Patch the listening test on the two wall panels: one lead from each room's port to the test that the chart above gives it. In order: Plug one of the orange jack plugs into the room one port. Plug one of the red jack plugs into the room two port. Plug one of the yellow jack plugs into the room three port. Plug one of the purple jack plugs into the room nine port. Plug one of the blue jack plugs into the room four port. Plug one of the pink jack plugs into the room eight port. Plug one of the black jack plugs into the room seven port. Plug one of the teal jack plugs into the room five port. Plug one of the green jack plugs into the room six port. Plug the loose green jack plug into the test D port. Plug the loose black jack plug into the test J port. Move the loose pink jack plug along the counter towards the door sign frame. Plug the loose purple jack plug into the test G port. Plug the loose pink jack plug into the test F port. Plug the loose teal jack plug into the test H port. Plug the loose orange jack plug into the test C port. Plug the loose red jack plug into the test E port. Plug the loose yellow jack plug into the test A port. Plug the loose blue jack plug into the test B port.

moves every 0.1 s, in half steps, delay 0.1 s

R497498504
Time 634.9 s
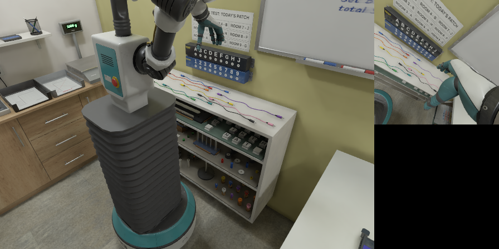C535 R522577508500600500566500575096t515488623i521606624m504606625r487607622l472604602e496516411

Rm500498500
Ri498500500m500481499r500489501l500498501
Ri496500500m500456485r500458494l502476507
Ri495500500m502446462r502437467l506446496
Rm502461457r503452448l507440467
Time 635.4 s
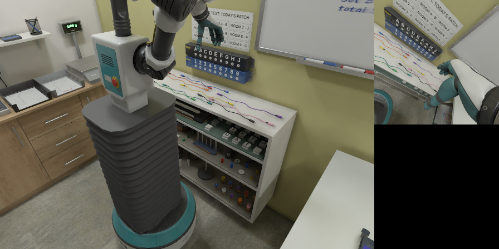C535 R522577508500600500566500575090t515488623i519605624m504582622r487588622l472596606e496516411

Ri498500500m502484471l505464455
Rl501491467
Rm500499494l500501485
Rm500500495r500500498l500501496
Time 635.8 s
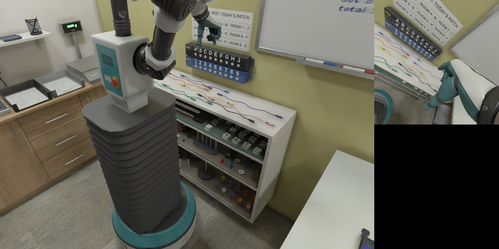C535 R522577508500600500566500575071t515488623i515605624m506543579r490540571l479538566e496516411

R499492504r500500496l500501497
R500478502r500500498e505486495
R498460502r500500498e505466495
R498448502e503452496
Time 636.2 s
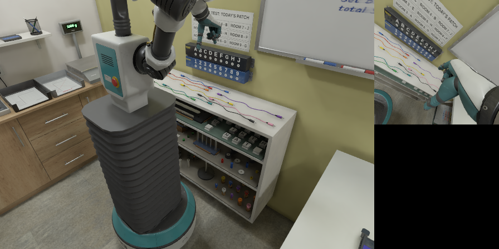C535 R522575508500600500566500575072t515488623i515606624m506543574r490540568l478539560e495515411

R497446504e500452498
R497452506e502458498
R499460506e506462497
R501468504e512464498
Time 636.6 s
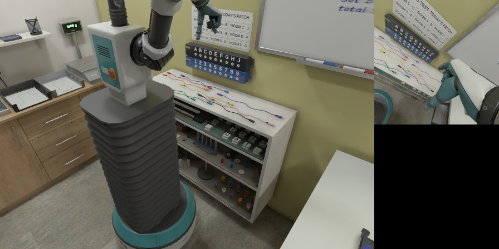C535 R522564507500600500566500575072t515488623i515606624m506543574r490540567l478539559e494504411

R501482504e516470498
hold
hold
hold
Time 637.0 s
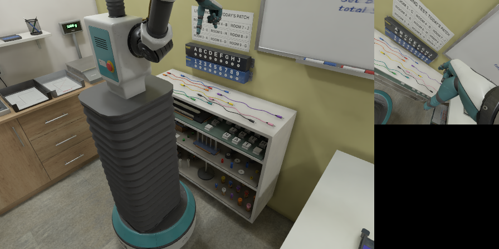C535 R522560508500600500566500575072t515488623i515606624m506543574r490540567l478539559e495497412

hold
hold
hold
R497496506502502502500
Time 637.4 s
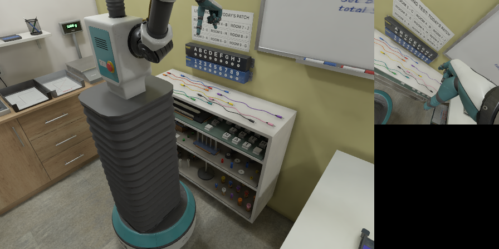C535 R522560508500600500566500575072t515488623i515606624m506543574r490540567l478539559e495497412

R495496507503504505500
R494496511505504509500
R492496513507506511500
R492494515508510515500
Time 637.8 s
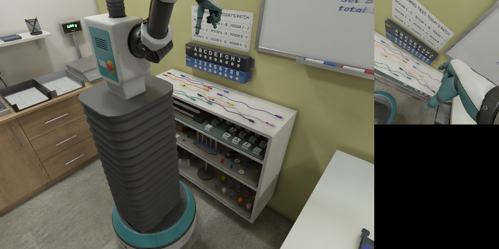C535 R521560509495600503568501573072t515488623i515606624m506543574r490540567l478539559e496498412

R490494517510512517500
R487492520511514522500
R485490522515516526500
R485488524516518528500
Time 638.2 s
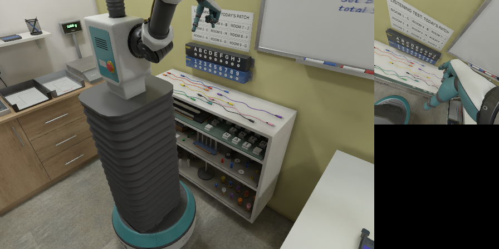C535 R518559512481598512574506567072t515488623i515606624m506543574r490540567l478539559e499499412

R487488524516520532500
R486486526515522536500
R486482528517524541500
R486478528516528545500
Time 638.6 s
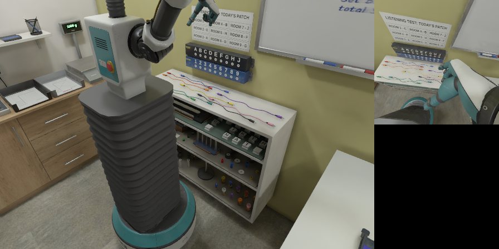C535 R514556518461588528581519556072t515488623i515606624m506543574r490540567l478539559e504502411

R488476531516530549500
R492472531515530551500
R494470529514532556500
R498468528514532560500
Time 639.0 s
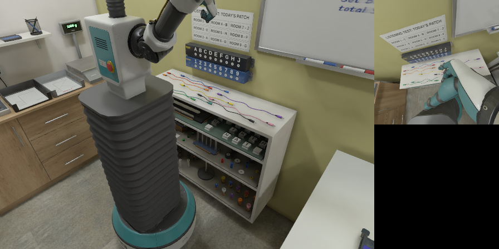C535 R512550524441565548580543541072t515488623i515606624m506543574r490540567l478539559e511506411

R504466529513534564500
R508466527511536566500
R513466526506536572500
R519464525506536575500
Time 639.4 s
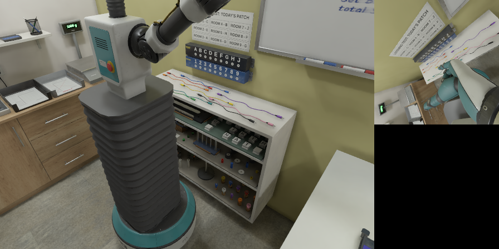C535 R513542530434528570560576527072t515488623i515606624m506543574r490540567l478539559e519513411

R527464524503536579500
R533468521501534583500
R540472518500532587500
R544476516498532589500
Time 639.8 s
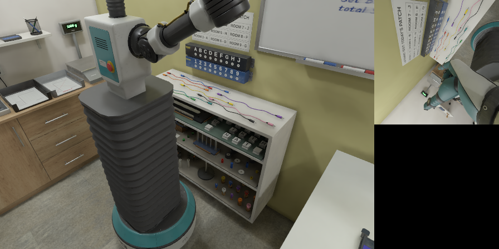C535 R520534535450490586511598518072t515488623i515606624m506543574r490540567l478539559e526521411

R551480513495530594500
R555486510493528596500
R557494508491524598500
R560500504490522602500
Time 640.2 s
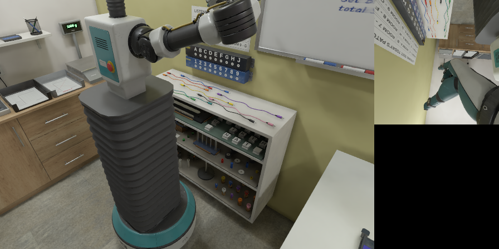C535 R533530537486471595448583518072t515488623i515606624m506543574r490540567l478539559e533532411

R562506503489518606500
R563512501489514606500
R563520499487512607500
R563526495489508608500
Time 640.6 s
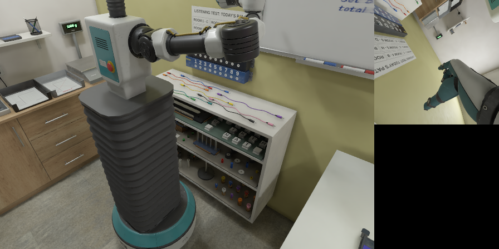C535 R548533537519482597406524523072t515488623i515606624m506543574r490540567l478539559e538545411

R568530491491506610500
R574534490495504610500
R593540485498508617500
R637550474504522620500
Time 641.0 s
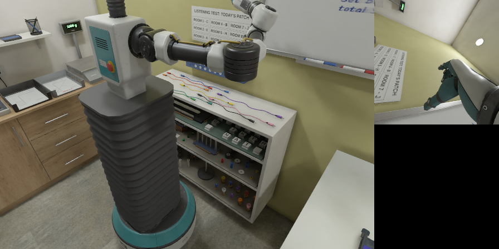C535 R565542534527509596419448528072t515488623i515606624m506543574r490540567l478539559e540559411

R677560464508540604500
R679560458504552571500
R655556461496556544500
R626556465490552529500
